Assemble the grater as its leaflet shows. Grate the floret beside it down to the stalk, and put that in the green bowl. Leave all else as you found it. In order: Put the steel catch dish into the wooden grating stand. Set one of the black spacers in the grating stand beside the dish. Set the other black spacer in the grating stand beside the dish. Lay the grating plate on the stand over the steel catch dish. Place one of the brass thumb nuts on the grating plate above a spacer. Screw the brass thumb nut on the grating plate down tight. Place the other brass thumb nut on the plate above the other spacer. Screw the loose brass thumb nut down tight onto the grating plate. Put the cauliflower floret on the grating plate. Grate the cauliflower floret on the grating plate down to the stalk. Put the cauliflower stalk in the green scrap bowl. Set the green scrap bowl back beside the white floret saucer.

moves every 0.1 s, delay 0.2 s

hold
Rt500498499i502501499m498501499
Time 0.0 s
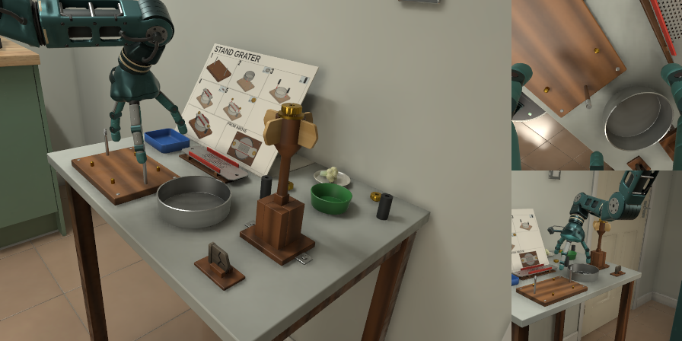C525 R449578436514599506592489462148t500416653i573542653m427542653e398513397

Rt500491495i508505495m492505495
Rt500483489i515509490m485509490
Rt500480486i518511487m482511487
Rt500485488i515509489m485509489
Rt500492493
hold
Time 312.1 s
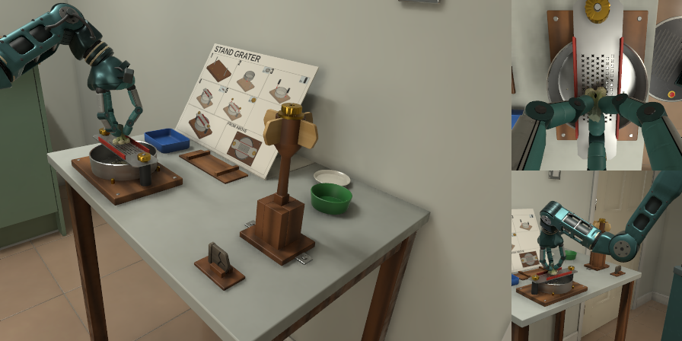C525 R431580450514598486404510475008t500487651i509505650m489506651e379543397

R517497481t499521487i478486483m521481484
R508496491t499519488i480487485m519483486
R494501506t499521487i478486483m521481483
R483504518t499516491i484489489m515485489
R477503525t499515492i485490490m513485490
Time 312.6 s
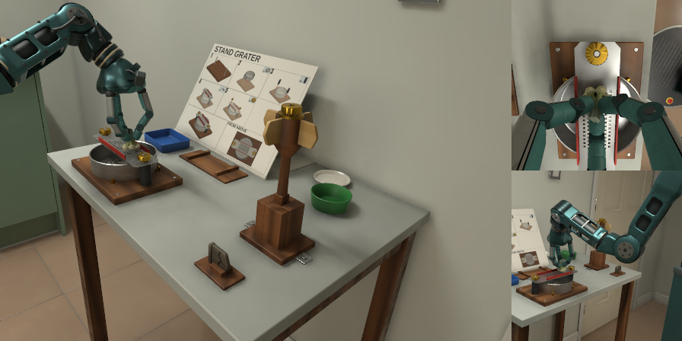C525 R437579444514598485404510475007t500488651i509505650m489506651e380544393

R477499525t499515492i485490490m513485490
R477496525t499516491i484489489m515484488
R485498515t499518490i482488487m518483486
R499503502t499514492i486490491m513485490
R511507488t499514492i486490491m513485490
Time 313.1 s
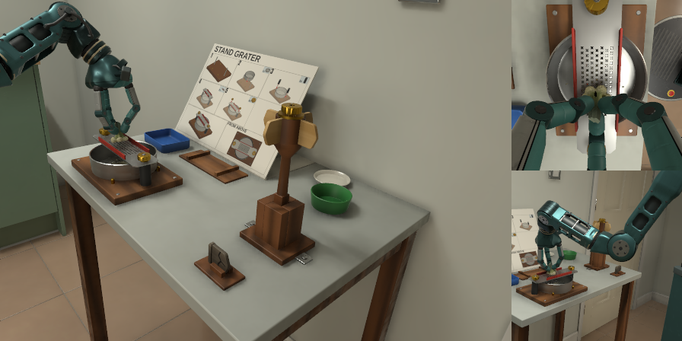C525 R426579456515598485404511475007t500488651i509505650m489506652e378541400

R518504481t499514492i486490491m513485490
R520503477t499515491i485489489m514485489
R521504477t499518490i482488487m517484488
R520502479t499520488i479486484m520482485
R517497481t499522486i477485481m522481482
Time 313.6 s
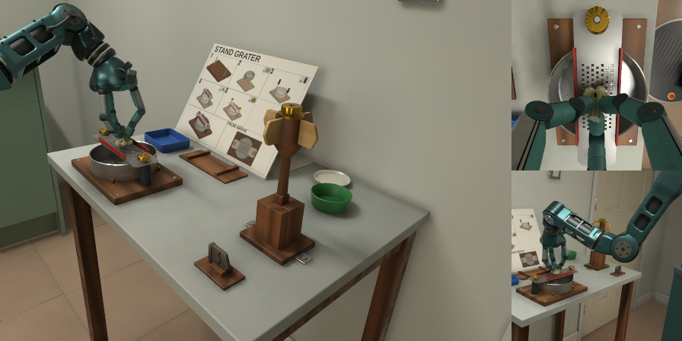C525 R432580449514598486404511475007t500487651i509505650m489506651e379543396

R509498490t499522486i477485481m522481483
R495501506t499520488i479486484m519482485
R482504518t499515492i485489490m514485490
R476503524t499516491i485489489m514485489
R477499525t499516491i484489489m514485489
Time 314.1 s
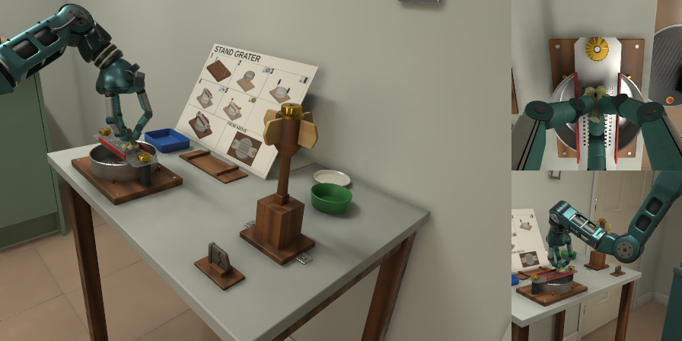C525 R434580447514598485404510475007t500488651i509505650m489506651e379543395

R477496525t499517490i483488488m516484487
R483495519t499519489i481487486m519483485
Rt499515492i485489490m514485490
R498499502t499515492i485489490m514485490
Rt499515492i485489490m514485490
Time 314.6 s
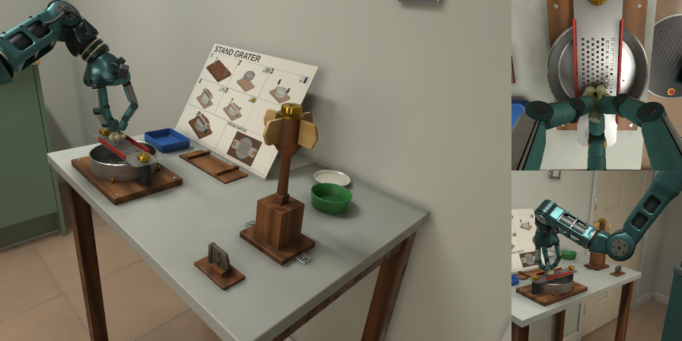C525 R425579457514598485404510475007t500488651i509505650m489506652e377541401

Rt499515492i485489490m514485490
R503502497t499515492i486490490m513485490
R508507492t499514492i486490491m513486490
R513508485t499514492i487490491m512486490
R517505481t499514492i487490491m512486490
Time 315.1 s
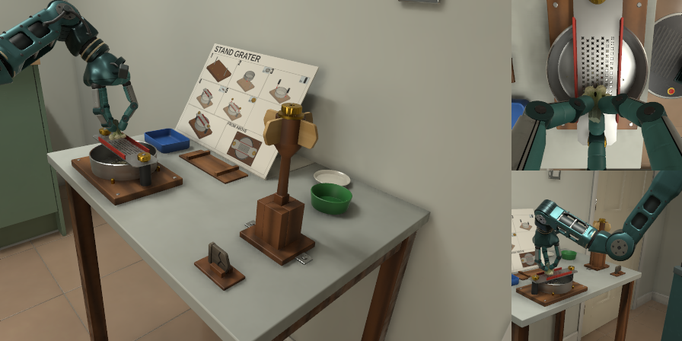C525 R426579456514598485404510475008t500487651i509505650m489506652e377541401

R519503478t499515492i486490490m513485490
R521503477t499518490i482487487m517483488
R520501479t499521487i478485483m521482484
R517497482t499522486i477485482m522481483
R507496492t499520488i480486484m519482485
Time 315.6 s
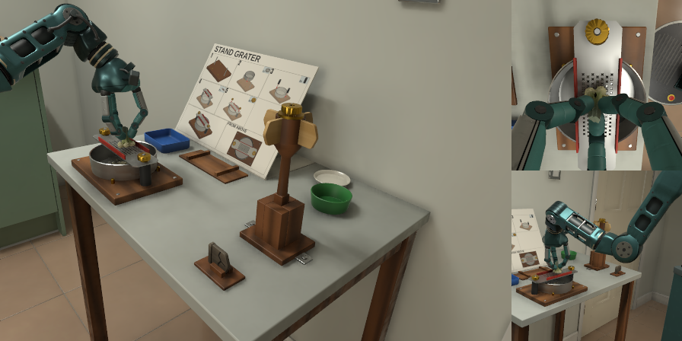C525 R434580447514598486404510475007t500488651i509505650m489506651e379543395

R493500507t499515492i485489490m513485491
R482504519t499515492i485489490m513485491
R477503525t499515492i486489490m513485491
R477499525t499515492i486490490m513485490
R477496524t499515492i485489490m514485489
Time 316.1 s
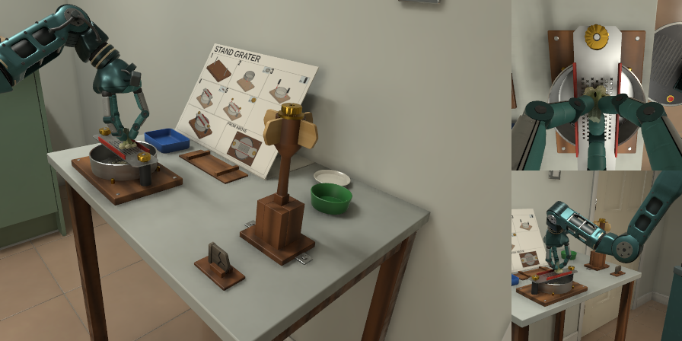C525 R432580449515598485404511475008t500487651i509505650m489506652e379543396

R485498515t499517490i484488488m516484487
R499503501t499513493i488491492m511486491
R511507488i489491492m511487491
R517505481t499513493i489491493m511487492
R520503478t499514492i487490491m512486491
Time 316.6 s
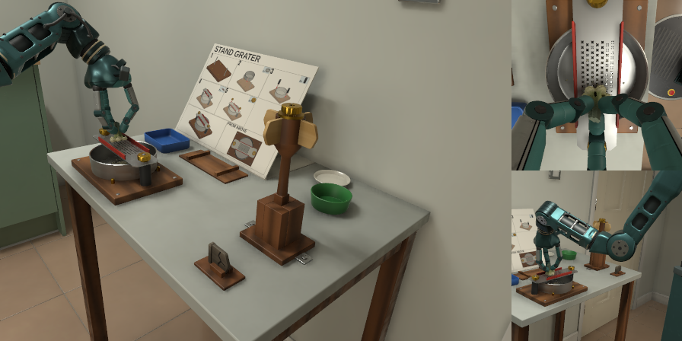C525 R427580454515598485404511475008t500487651i509505650m489506652e378542399

R521504477t499517490i483488488m515484489
R520502479t499519489i480486485m518483486
R517498481t499520488i479486484m520482485
R508495492t499518489i482487486m517483487
R493500507t499514492i487490491m512486491
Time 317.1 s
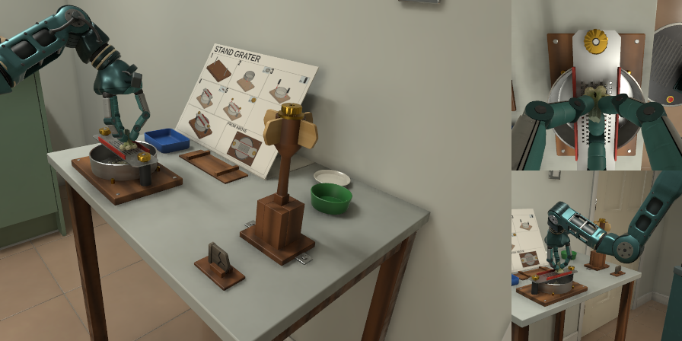C525 R437580444514598485404510475007t500488651i509505650m489506651e380544393

R482505518t499514492i487490491m512486491
R478503524t499514492i487490491m512486491
R477498525t499514492i487490491m512486491
R477496525t499516491i484488489m516484488
R486498516t499515492i486489490m514485489
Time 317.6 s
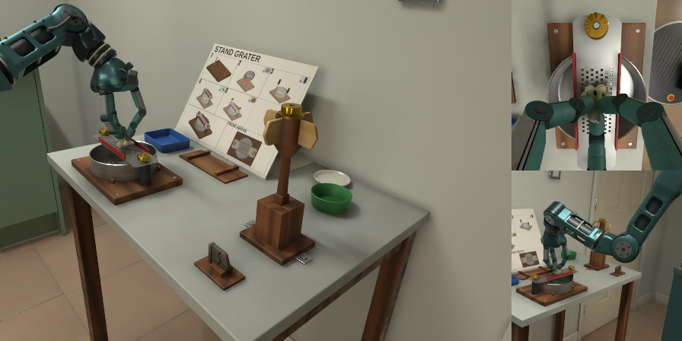C525 R431580450515598485404511475008t500488651i509505650m489507652e379543396

R499503502t499514492i487490491m513485490
R511507488t499514492i487490490m513486490
R517504481t499514492i487490491m513486490
R519503477t499515492i485489490m514485490
R521504476t499519489i481487486m518483487
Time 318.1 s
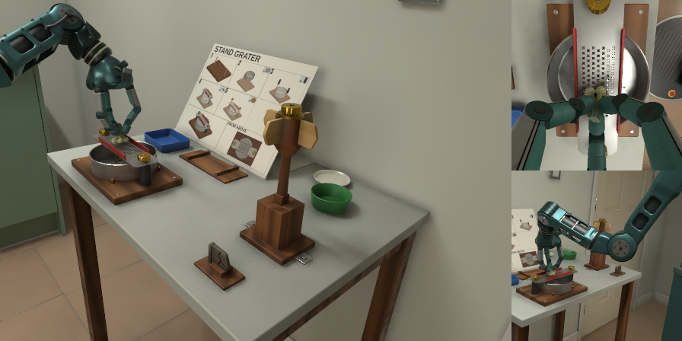C525 R428580453514598486404511475008t500487651i509505650m489506651e378542399

R520502479t499521487i478485483m521481484
R518497481t499522486i477484481m522481482
R509498490t499522486i477484481m522481483
R495502505t499520488i480486484m519482485
R482505518t499515491i485489489m514485490
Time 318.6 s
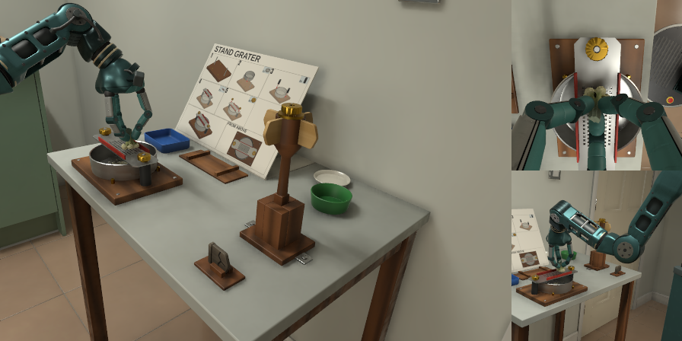C525 R437579444514598486404510475007t500488651i509505650m489506651e380544393

R477503525t499516491i485489489m514485490
R476499526t499516491i485489489m514485490
R477496525t499518490i482487487m518483486
R486497515t499516491i484488489m516484488
R500502501t499515492i485489490m514485489
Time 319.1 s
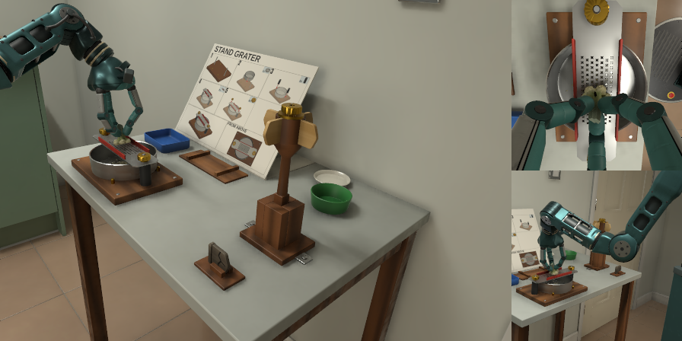C525 R428580453514598485404510475007t500488651i509505650m489506652e378542398

R511507487t499515492i485489490m514485489
R517505481t499515492i486489490m514485489
R519503478t499516491i485489489m514485489
R521504477t499518489i482487486m517483487
R521502478t499521487i479485483m520482485
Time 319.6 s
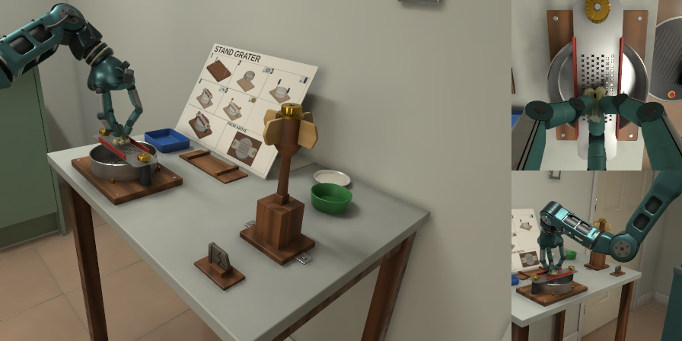C525 R430580451514598486404510475008t500487651i509505650m489506651e378542398

R518497480t499522486i477485482m522481483
R509497490t499522486i477484482m522481483
R494500507t499517490i483488488m516484488
R482504519t499516491i485489489m514485489
R476504524t499516491i485489489m514485489
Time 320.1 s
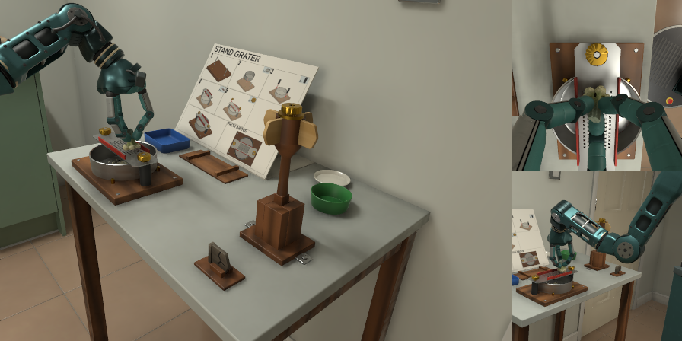C525 R437579444514598486404510475007t500488651i509505650m489506651e380544393

R476499525t499516491i485489489m514485489
R477495525t499517490i484488488m516484488
R483495518t499519489i481487486m519482485
R492496510t499516491i485489489m515484489
Rt499516491i485489489m514485489
